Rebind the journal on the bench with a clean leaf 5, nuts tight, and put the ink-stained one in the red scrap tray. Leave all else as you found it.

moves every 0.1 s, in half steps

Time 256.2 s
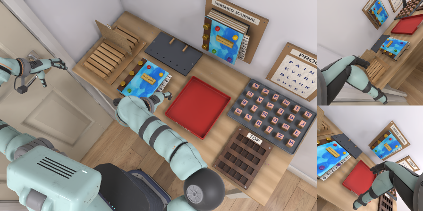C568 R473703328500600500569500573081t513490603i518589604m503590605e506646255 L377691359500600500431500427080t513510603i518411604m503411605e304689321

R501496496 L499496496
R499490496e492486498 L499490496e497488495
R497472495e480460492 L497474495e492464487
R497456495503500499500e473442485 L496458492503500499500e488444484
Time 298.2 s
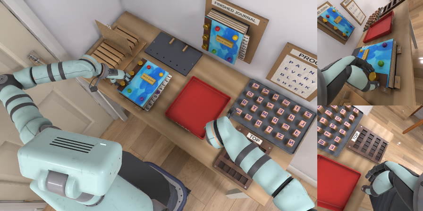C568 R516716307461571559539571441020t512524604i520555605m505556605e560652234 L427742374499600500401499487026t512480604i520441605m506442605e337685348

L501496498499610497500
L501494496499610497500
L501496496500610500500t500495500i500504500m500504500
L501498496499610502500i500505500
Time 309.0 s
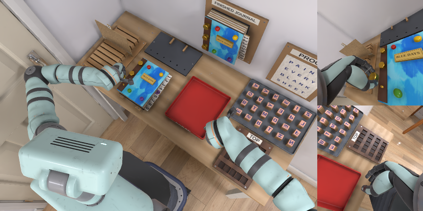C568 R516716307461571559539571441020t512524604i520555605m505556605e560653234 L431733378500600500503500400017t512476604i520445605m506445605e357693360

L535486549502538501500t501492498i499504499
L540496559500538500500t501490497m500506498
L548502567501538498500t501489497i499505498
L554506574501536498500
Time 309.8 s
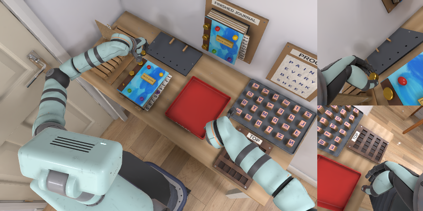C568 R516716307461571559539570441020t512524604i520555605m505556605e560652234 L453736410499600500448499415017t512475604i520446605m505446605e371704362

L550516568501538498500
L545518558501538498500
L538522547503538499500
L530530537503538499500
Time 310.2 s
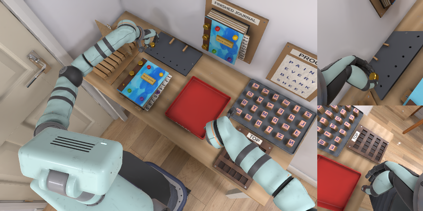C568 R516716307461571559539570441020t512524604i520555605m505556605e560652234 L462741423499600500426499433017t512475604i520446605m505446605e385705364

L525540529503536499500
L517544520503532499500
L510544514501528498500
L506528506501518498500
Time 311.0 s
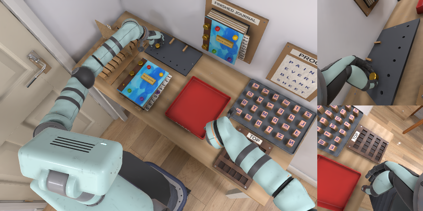C568 R516716307461571559539571441020t512524604i520555605m505556605e560652234 L466752428500600500412501453017t512475604i520446604m505446605e397706363

Lt501496499i500502499m500502499
Lt500501500i500499500m500499500
hold
Lt500502500i500498500m500498500
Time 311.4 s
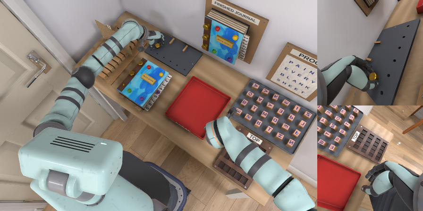C568 R516716307461571559539571441020t512524604i520555605m505556605e560652234 L466752428500600500412501453020t512477604i520444605m505445605e397706363

Lt500502500i500498500m500498500
Lt500504500i500496500m500495500
Lt500504500m500495500
hold
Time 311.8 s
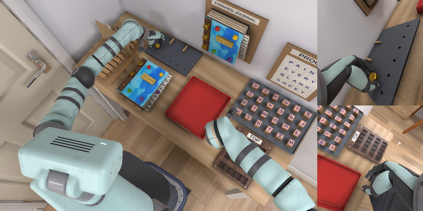C568 R516716307461571559539571441020t512524604i520555605m505556605e560652234 L466752428500600500412501453027t512480604i520441605m505440605e397706363

Lt500502500i500498500
Lt500502500
L499488497
L499476497500502500500
L493464489500512500500i500499500
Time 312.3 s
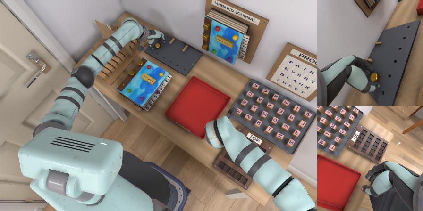C568 R516716307461571559539571441020t512524604i520555605m505556605e560652234 L466750428500600500411500454031t512483604i520439605m505439605e396706363

L486454479500526500500
L481452473500534500500
L480456471500536500500
L480462471500536500500
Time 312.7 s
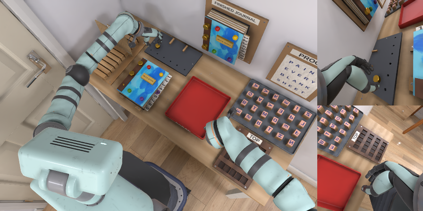C568 R516716307461571559539571441020t512524604i520555605m505556605e560652234 L463740423500600501403501475031t512483604i520438605m505439605e391703364

L480468471500536500500
L478476470498536499500
L477484468498536499500
L475488465499536502500
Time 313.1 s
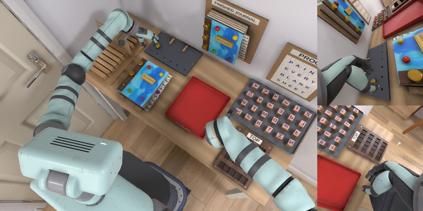C568 R516716307461571559539571441020t512524604i520555605m505556605e560652234 L458736417501600501400501502031t512483604i520438605m505439605e388703365

L476488463499534502500
L475492461498534499500
L473494458498536499500
L471492457500536500500
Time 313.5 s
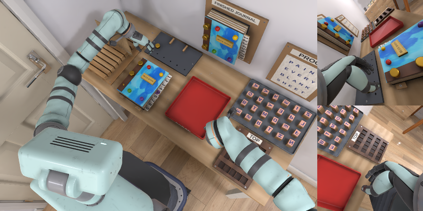C568 R516716307461571559539571441020t512524604i520555605m505556605e560652234 L453734408501600501404500529031t512483604i520438605m505439605e383703364

L471492457500536500500
L471494459497536501500
L473496460497534501500
L473496460499534502500
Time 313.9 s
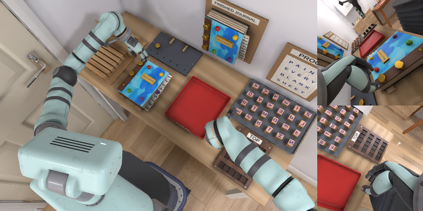C568 R516716307461571559539571441020t512524604i520555605m505556605e560652234 L447733400501600501415500553031t512483604i520438605m505439605e379704364

L474496463500536500500
L475496465498536499500
L477498468497536501500
L480502471499536502500
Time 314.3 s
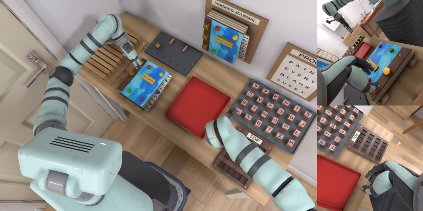C568 R516716307461571559539571441020t512524604i520555605m505556605e560652234 L442733392501600500433500574031t512483604i520438605m505439605e375703363

L481508473499534502500
L482512476498534499500
L484514478498534499500
L488508484500522500500
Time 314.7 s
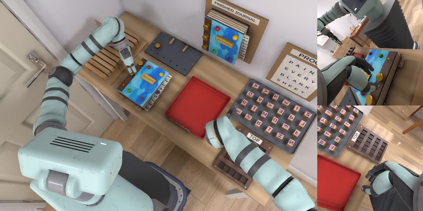C568 R516716307461571559539571441020t512524604i520555605m505556605e560652234 L438736387501600500455501589031t512483604i520438605m505439605e375703363

L494500492500508500500
L499498497
hold
L499498497
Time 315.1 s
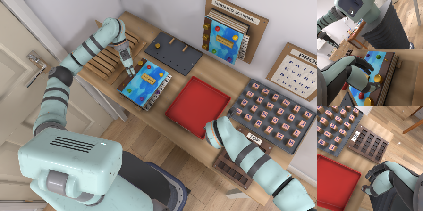C568 R516716307461571559539571441020t512524604i520555605m505556605e560652234 L437737387501600500458501591031t512483604i520438605m505439605e375703363

L499514496501500503500
L501534496
L501528496
L501508498
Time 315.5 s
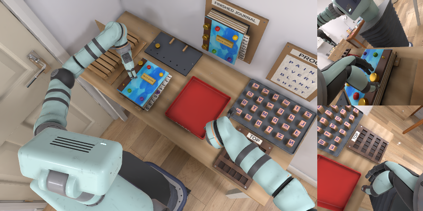C568 R516716307461571559539571441020t512524604i520555605m505556605e560652234 L437742386500600500458500591031t512483604i520438605m505439605e376706362

hold
Lt501499500m500501500
Lt501496500i500503500m500505500
L499498497
Lt500496501i500503501m501505500
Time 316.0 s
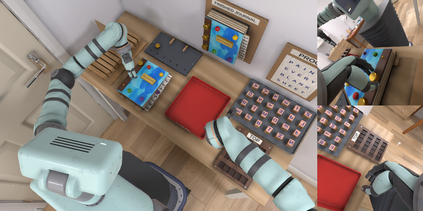C568 R516716307461571559539571441020t512524604i520555605m505556605e560652234 L438742386500600500458500591026t513480604i520440605m505442605e376706362

Li500503501m501505500
Lt500497500i500504500m500505500
Lt500495500i500505500m500503500
Lt500499500i500505500m500499500
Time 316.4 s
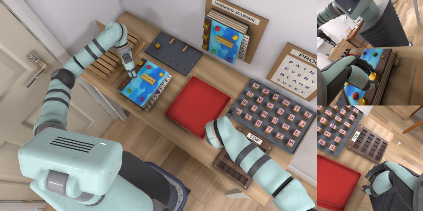C568 R516716307461571559539571441020t512524604i520555605m505556605e560652234 L438742386500600500458500591020t513478605i520445605m505446606e376706362

Li500505500
Lt500494499i500502500m500503499
Lt502476492i498510496m499512495
Lt503469487i498514494m499515493
L499496497500496500500t503469486i498514494m499515493
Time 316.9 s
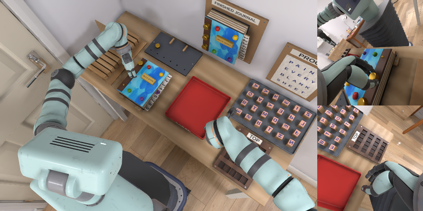C568 R516716307461571559539570441020t512524604i520555605m505556605e560652234 L437742386500600500457500591015t514475604i520447605m505447605e376706362

L501496498500462500500t503468485i498515494m499515493
L501496496500420500500
L499496496500398500500t504467484i496516494m499517492e430536463
L499496497500392500500t508464481i496517493m500519491
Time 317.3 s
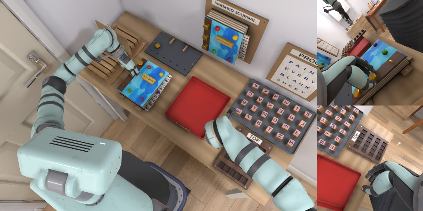C568 R516716307461571559539570441020t512524604i520555605m505556605e560652234 L437742386499600499413499550013t507474604i521449605m503446605e365711357

L501496498502390501500t512461477i496518492m500521488
L503496499502390501500t513460476i496519491m502522488e442512465
L503496497501392498500i493519490
L502496494501394498500t515463477i490517491m501521488e472504481
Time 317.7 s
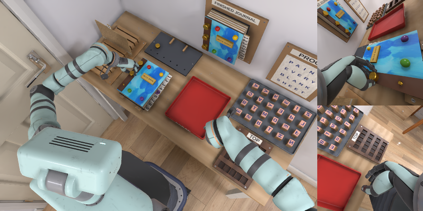C568 R516716307461571559539570441020t512524604i520555605m505556605e560652234 L437743386499600500405499469010t505472603i523449605m504447605e352713350

L502496494500392500500t516464478
L501496496500390500500e520512504
L503496497500392500500
L503496497499392502500t515464478i492521489m500521488
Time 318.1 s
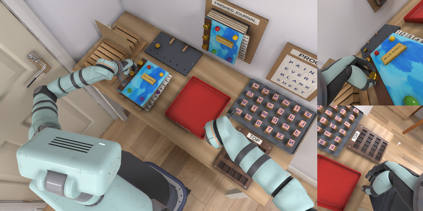C568 R516716307461571559539570441020t512524604i520555605m505556605e560652234 L437742386500600499459500409011t508472603i524449605m504447605e354715350

L503496497497392501500
L503496499499396502500t515464479i492522489
L504494499501428503500
L506494500502472501500t510463477i493526488m500518489e533506508
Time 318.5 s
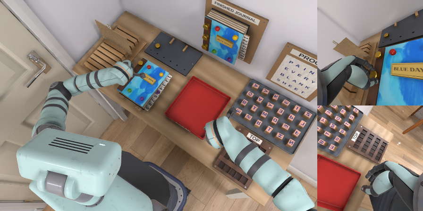C568 R516716307461571559539570441020t512524604i520555605m505556605e559652234 L437742386501600500520500402012t515473604i523446605m504450605e369718355

Lt504462477i494521491
hold
Lt500465481i496521492m501514492
Lt500483494i498510497m501507497
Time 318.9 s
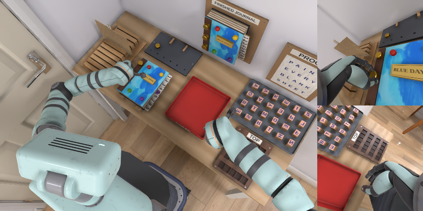C568 R516716307461571559539571441020t512524604i520555605m505556605e559652234 L437742386501600500521500402012t515473604i521445606m502451605e370719355

Lt502500500i499500500m501500500
Lt503501500i500499500m501499500
Lt503501500i500498500
Lt502501499i500497499m500498499
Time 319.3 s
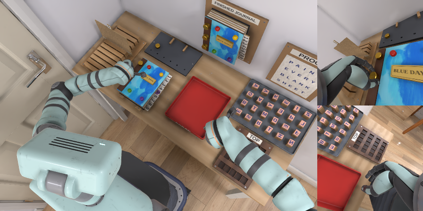C568 R516716307461571559539570441020t512524604i520555605m505556605e560652234 L437742386501600500521500402018t516477605i521443606m502449605e370719355

Lt502502499i500496500m500497499
Lt499506500i499496500m501493500
Lt497505500i499498500m501492500
Lt497503500i499501500m503493500
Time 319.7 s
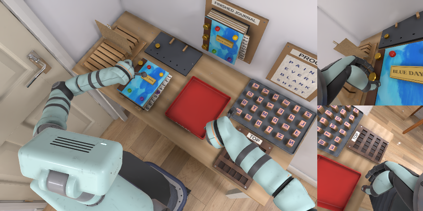C568 R516716307461571559539571441020t512524604i520555605m505556605e560652234 L438742386501600500521500402028t515481604i520439605m503441605e370719355

Lt498500500m502498500
L496498499497532501500e475496494
L496498499497578501500t499499501
L499496497501602498500t499499500
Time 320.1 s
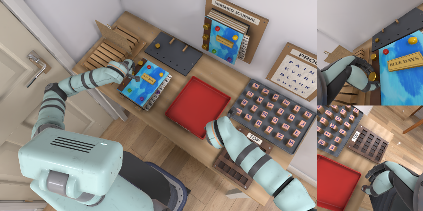C568 R516716307461571559539571441020t512524604i520555605m505556605e560652234 L438742386500600498483498401027t513481605i520441605m505440605e364718353

L499496497501610498500
L498496499501610498500
L500496500501610498500
L500496500501610498500
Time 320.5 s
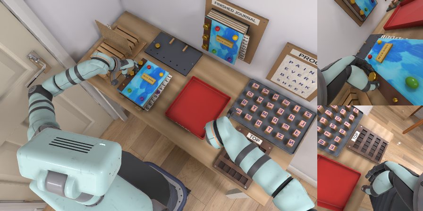C568 R516716307461571559539571441020t512524604i520555605m505556605e560652234 L437742386499600499415498447027t513480604i520441605m505440605e351712349

L500496500499610497500e508494509
L501496498499610497500
L501496498499608497500
L501496498500608500500e566494536
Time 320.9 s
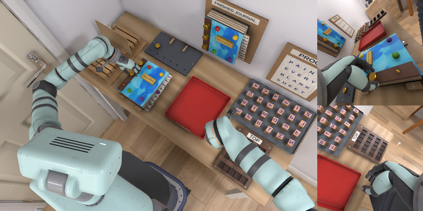C568 R516716307461571559539570441020t512524604i520555605m505556605e560652234 L437742386499600499404499526027t513480604i520441605m505440605e356711353

L501496498500610500500i500501500
L501496496500610500500t500496500i500505500m500504500
L499494496500606500500i500505500
L499494497502544501500i500505500m500504500
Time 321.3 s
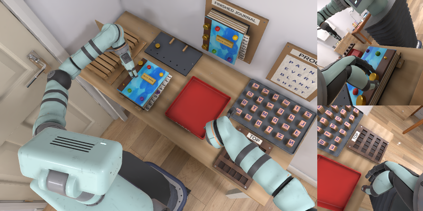C568 R516716307461571559539570441020t512524604i520555605m505556605e560652234 L438742386500600500448501585021t513478604i520445605m505444605e372706361

L499496497501454503500t500501500m500504500
L497498497501404503500t500490498i499505499m500503499e434530469
L497498497500392500500t502476491i498511496m500509496
L498498499500392500500t505464483i497517493m500514493
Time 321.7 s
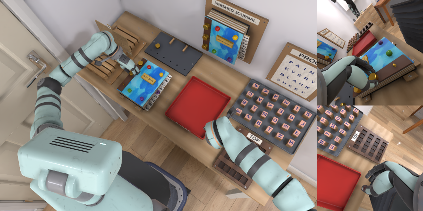C568 R516715307461571559539571441020t512524604i520555605m505556605e560652234 L437742386499600499405499533016t512475604i520447605m505445604e361710356

L500496500500392500500t505469486i498515494e439506466
L500496500503392499500t504473488i498514494m499513494
L500496500503392499500t503476490i498512495m499511495e469502480
L501496498500392500500t502479492i497510496m499509496
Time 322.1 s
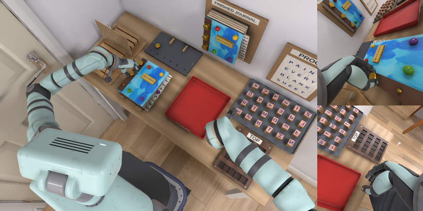C568 R516716307461571559539571441020t512524604i520555605m505556605e560652234 L437742386499600499412499453015t513474604i521448605m506445604e350710350

L500498500500392500500t502483494i497508497m499508497
L498496499500390500500t502485495i498507498m499508497
L498496499501390498500t502486495m500507497e559524519
L498498499501390498500m500507497
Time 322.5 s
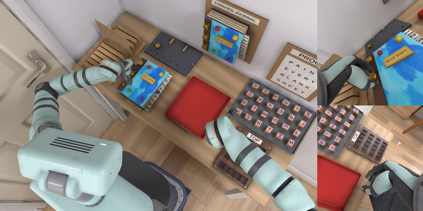C568 R516716307461571559539571441020t512524604i520555605m505556605e560652234 L438742386501600499475499403016t514475604i520446605m505445604e357713352

L498498499500392500500t501488496
L498496499501424503500t500494499i499504499m500503499
L500496500501468503500t499500500i499500500m500500501
L497496497500522500500t500501500i500498500m500499500
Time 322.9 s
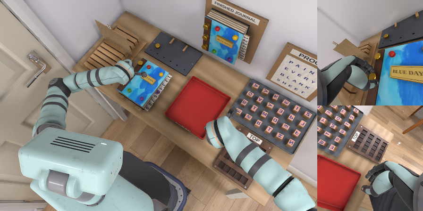C568 R516716307461571559539571441020t512524604i520555605m505556605e560652234 L438742386500600499517499401018t513476604i520446605m505444605e369714357

L497498497498572499500t501501500m500498500
L497498497500598500500t500501500i500498500m500498500
L498496499501608498500t500502500i500498500m500497500
L500496500501610498500i500498500
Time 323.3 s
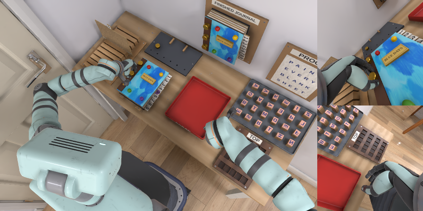C568 R516716307461571559539571441020t512524604i520555605m505556605e560652234 L437742386499600499446498416023t514478604i520443605m505442605e355713352

L500496500501610498500t500502500i500498500
L500496500501610498500t500502500m500501500e480486496
L500496500499610497500t499502500m500501500
L500496500499608497500m500500501e528500517
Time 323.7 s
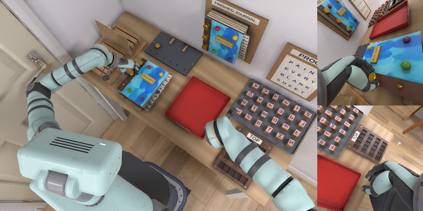C568 R516716307461571559539571441020t512524604i520555605m505556605e560652234 L437742386499600500401498484025t513480604i520441605m505442605e350709351

L500494500499608497500
L501496498498610499500
L501494498500610500500i500501500m500501500
L501494496500608500500t500496501i500506500m500506500
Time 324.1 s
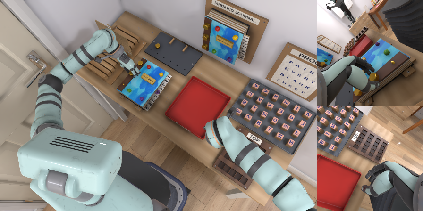C568 R516716307461571559539570441020t512524604i520555605m505556605e560652234 L437742386499600500421500562026t513480604i520442605m505441606e363708358

L499496496500608500500
L499496497500580500500
L501496498502536501500t500496499i499502499m500502499
Lt500488496i499505498m500505497
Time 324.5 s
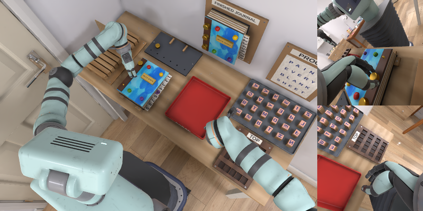C568 R516716307461571559539571441020t512524604i520555605m505556605e560652234 L438742386500600500458500591018t513478605i520446605m505447605e375704363

Lt501482493i498509497m500508496
Lt500486496i499506498m500505498
Lt501484495i499508498m500506498
Lt501482494i499509497m500507497
L499496496t501480493i498511497m500509496
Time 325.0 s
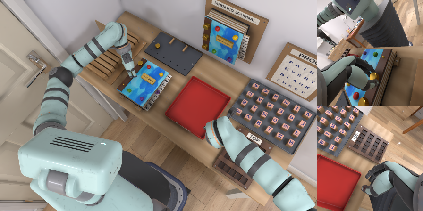C568 R516716307461571559539570441020t512524604i520555605m505556605e560652234 L438742386500600500458500591016t513476604i520447605m505448605e375704363

Li498510497m500509497
Lt501479493
Lt501480493
L499496496t501482494i499508497m499507497
L499496496500490500500t501485496i499506498m500505498
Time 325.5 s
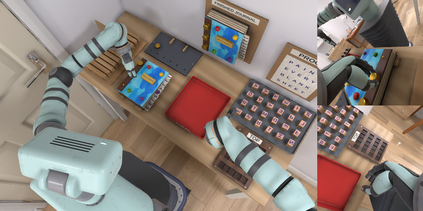C568 R516716307461571559539570441020t512524604i520555605m505556605e560652234 L438742386500600500457500590016t513477604i520448605m505448605e375704363

L499496496500450500500t501487496m500504498e469522484
L499496496500410500500t501488497i499504499
L499496497500394500500t501489497m500503499
L499496497500390500500t502489497
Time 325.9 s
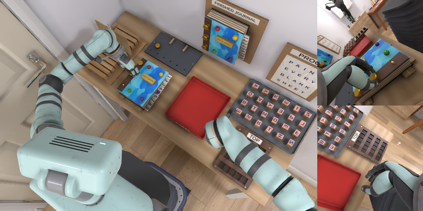C568 R516716307461571559539570441020t512524604i520555605m505556605e560652234 L437742386499600500411499545017t511477604i520448605m505447605e363708358

L499496497500390500500t503488497m500505498e432512464
L501496498501390498500t504487497i499505499
L501496498501390498500t504486496i499506498m499507497e457498478
L499496496501392498500
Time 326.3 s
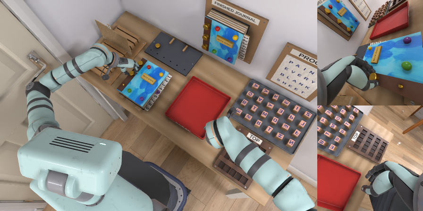C568 R516716307461571559539570441020t512524604i520555605m505556605e560652234 L437742386499600499407499464016t512476604i520447605m505447605e350709351

L499496496501392498500e501504498
L501496496502390501500t504487497
L501496496502388501500t504486496i499508498
L501496496503390499500m500508497
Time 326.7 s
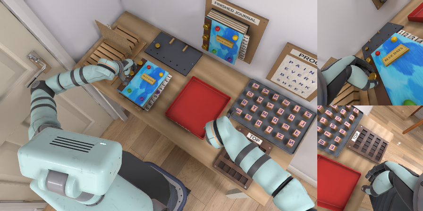C568 R516716307461571559539570441020t512524604i520555605m505556605e560652234 L437742386500600499454499411016t513475604i520447605m504447605e354710353

L501496496500390500500
L501496496500400500500t502490497i499506498m500505498
L501496496504442501500t500497499i499502499m500502499e554506515
L501496496501490503500t500501500i500499500m500499500
